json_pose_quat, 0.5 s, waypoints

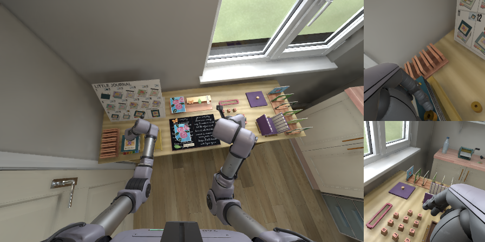R 455 -232 1152, 42 8 -90, 18 -98 0, 96, tips 15 -12 123, 26 105 124, 5 106 125, -16 106 122, -40 102 103. L 438 333 888, -1 0 -100, 12 -99 0, 3, tips 14 -34 124, 21 -58 125, 5 -44 63, -12 -42 56, -27 -39 52. Base. Camera 216 0 1722, 37 0 -93, 1 -100 0
{"right": {"position": [0.455, -0.232, 1.152], "rotation": [0.021, -0.972, -0.089, -0.218], "gripper": 0.096, "thumb": [0.015, -0.012, 0.123], "index": [0.026, 0.105, 0.124], "middle": [0.005, 0.106, 0.125], "ring": [-0.016, 0.106, 0.122], "little": [-0.040, 0.102, 0.103]}, "left": {"position": [0.438, 0.333, 0.888], "rotation": [0.000, -0.998, -0.062, 0.004], "gripper": 0.003, "thumb": [0.014, -0.034, 0.124], "index": [0.021, -0.058, 0.125], "middle": [0.005, -0.044, 0.063], "ring": [-0.012, -0.042, 0.056], "little": [-0.027, -0.039, 0.052]}, "base": [0.000, 0.000, 0.000]}

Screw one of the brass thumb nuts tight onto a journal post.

{"left": {"position": [0.440, 0.335, 0.888], "rotation": [-0.001, -0.936, 0.351, 0.002], "gripper": 0.000, "thumb": [0.017, -0.051, 0.118], "index": [0.020, -0.041, 0.118], "middle": [0.005, -0.045, 0.063], "little": [-0.027, -0.040, 0.051]}}
